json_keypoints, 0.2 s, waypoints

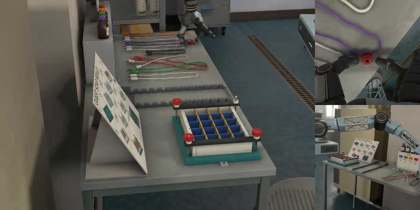R 620 -648 890, -4 -3 -100, -80 -60 5, 42, tips 0 -34 158, 30 125 157, 0 31 160, -30 124 158. Base. Camera 571 1829 1736, 9 -89 -44, -100 -9 -2
{"arm": {"points": [624.7, -643.8, 1009.4, 644.7, -629.4, 887.9, 595.0, -666.5, 891.2], "thumb": [0.0, -34.2, 157.7], "index": [30.3, 124.6, 156.9], "middle": [0.0, 31.1, 159.9], "ring": [-30.3, 123.9, 157.8]}, "base": [0.0, 0.0, 0.000]}

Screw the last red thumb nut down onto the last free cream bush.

{"arm": {"points": [625.0, -643.9, 1003.8, 645.1, -629.6, 882.4, 595.4, -666.7, 885.7], "thumb": [0.0, -33.9, 157.5], "index": [30.3, 124.3, 156.3], "middle": [0.0, 32.2, 160.3], "ring": [-30.3, 125.3, 157.2]}, "base": [0.1, 0.0, 0.000]}
